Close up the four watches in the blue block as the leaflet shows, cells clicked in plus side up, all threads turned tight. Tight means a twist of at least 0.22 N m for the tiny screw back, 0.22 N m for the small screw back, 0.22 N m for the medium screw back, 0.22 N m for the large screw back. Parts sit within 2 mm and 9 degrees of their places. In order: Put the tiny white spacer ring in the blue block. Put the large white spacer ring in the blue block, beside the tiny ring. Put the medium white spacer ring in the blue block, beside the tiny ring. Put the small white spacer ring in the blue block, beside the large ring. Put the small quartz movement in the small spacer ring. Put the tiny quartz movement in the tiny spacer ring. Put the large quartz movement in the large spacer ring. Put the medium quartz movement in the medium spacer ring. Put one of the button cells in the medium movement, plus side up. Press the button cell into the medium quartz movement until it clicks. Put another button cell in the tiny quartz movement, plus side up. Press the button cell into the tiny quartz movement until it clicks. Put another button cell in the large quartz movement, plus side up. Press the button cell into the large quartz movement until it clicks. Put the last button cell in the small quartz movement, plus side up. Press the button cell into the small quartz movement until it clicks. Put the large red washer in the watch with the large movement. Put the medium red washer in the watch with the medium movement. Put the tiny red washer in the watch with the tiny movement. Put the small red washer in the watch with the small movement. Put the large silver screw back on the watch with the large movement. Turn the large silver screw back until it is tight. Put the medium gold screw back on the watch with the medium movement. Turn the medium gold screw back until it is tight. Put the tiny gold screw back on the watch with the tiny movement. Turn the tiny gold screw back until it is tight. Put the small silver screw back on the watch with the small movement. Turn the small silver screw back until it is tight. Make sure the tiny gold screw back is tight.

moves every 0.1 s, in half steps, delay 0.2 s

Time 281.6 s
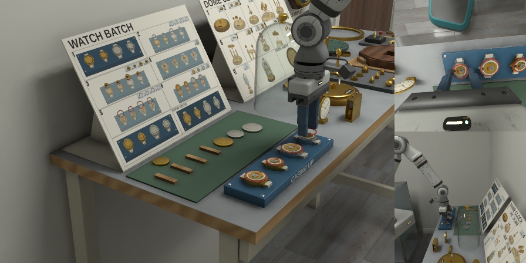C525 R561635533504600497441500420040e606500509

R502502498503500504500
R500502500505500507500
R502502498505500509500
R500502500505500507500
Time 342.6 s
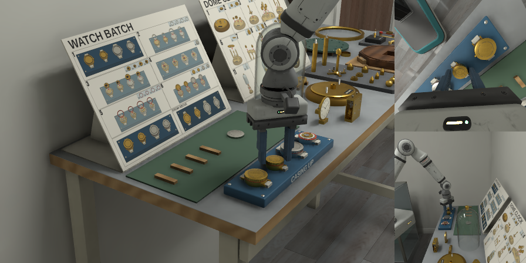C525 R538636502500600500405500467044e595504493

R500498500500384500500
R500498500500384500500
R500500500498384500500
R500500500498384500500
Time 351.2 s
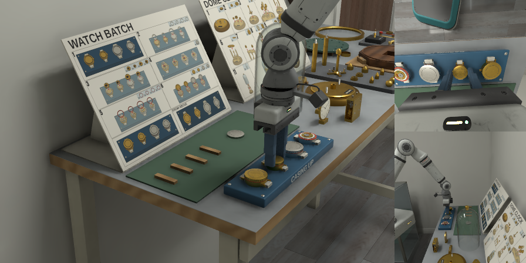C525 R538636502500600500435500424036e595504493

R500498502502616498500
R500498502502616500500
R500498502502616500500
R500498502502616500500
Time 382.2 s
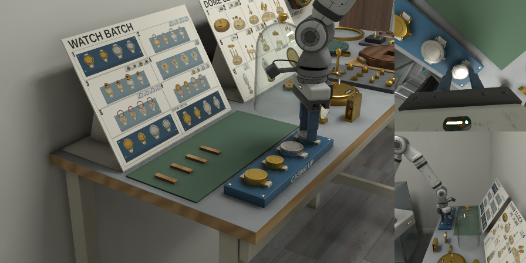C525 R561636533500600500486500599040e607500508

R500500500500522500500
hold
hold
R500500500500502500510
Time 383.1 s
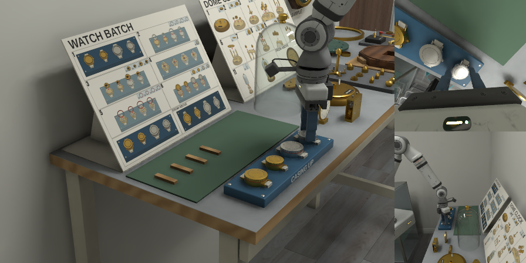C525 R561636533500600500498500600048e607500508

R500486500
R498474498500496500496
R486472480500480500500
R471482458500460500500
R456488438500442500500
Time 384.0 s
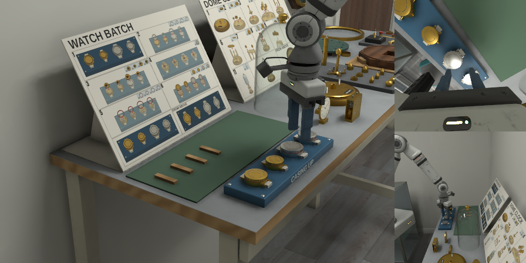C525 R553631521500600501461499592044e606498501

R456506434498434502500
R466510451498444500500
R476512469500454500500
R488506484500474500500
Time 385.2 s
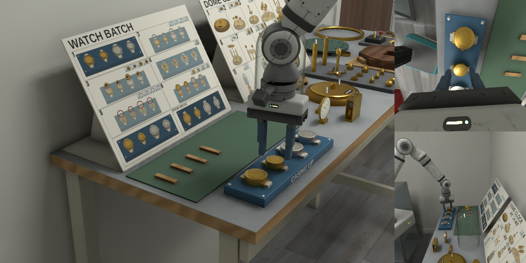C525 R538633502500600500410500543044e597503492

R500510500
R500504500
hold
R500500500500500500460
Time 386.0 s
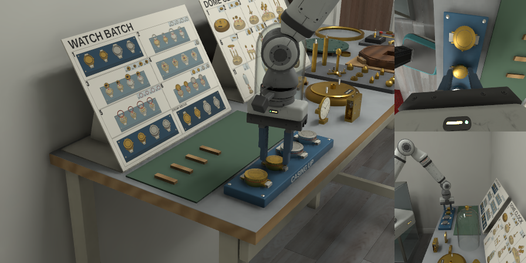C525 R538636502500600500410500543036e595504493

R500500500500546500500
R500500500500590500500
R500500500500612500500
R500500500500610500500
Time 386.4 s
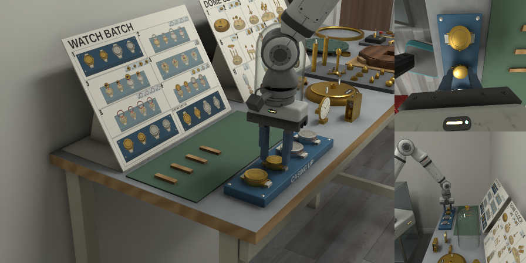C525 R538636502500600500421500561036e595504493

R500500500500572500500
hold
hold
hold
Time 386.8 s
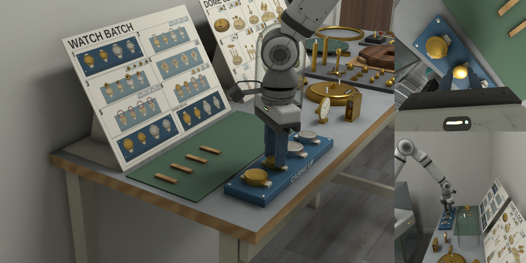C525 R538636502500600500470500595036e595504493

R500500500500502500510
R500500500500502498508
hold
hold
hold
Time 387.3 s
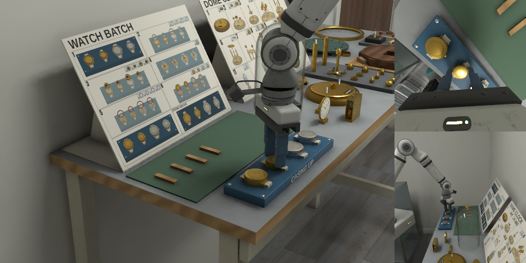C525 R538636502500600500471500596044e595504493

hold
R500484500
R502466500500500500536
R506438499
R512418500
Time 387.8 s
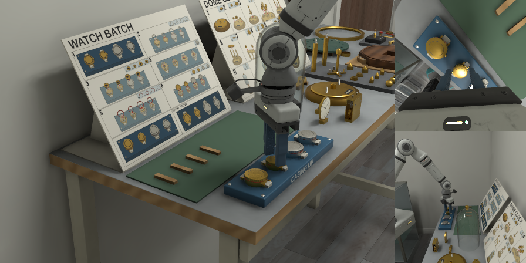C525 R538634502500600500471500596044e596504493

R518402498
R525400497
R529408496500500500500
R529422496
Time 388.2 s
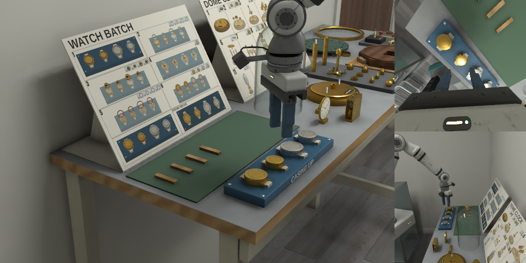C525 R541617502500600500471500596049e607497491

R519452496
hold
hold
hold
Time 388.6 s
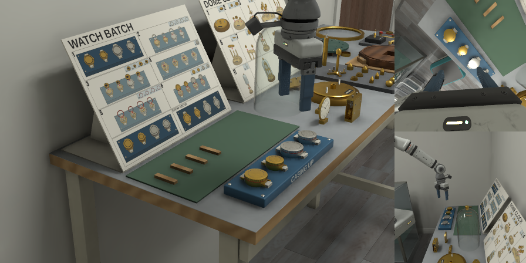C525 R546603501500600500471500596080e620490489

hold
hold
hold
hold
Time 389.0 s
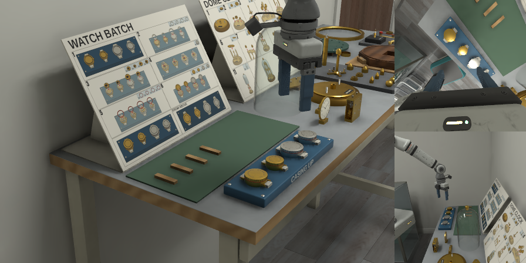C525 R546603501500600500471500596080e620490489

hold
hold
hold
hold
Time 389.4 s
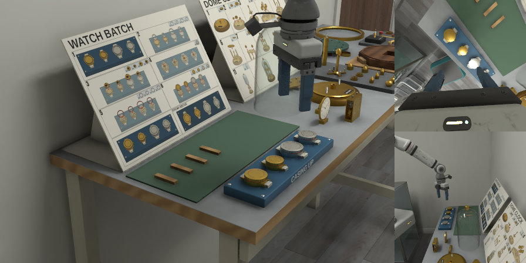C525 R546603501500600500471500596080e620490489

hold
hold
hold
hold
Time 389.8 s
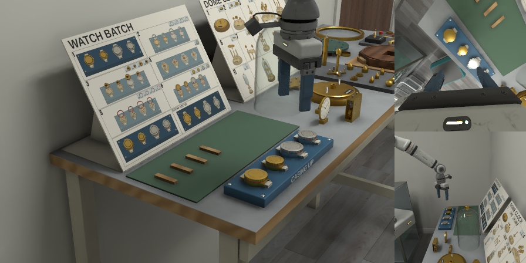C525 R546604501500600500471500596080e620490489

done
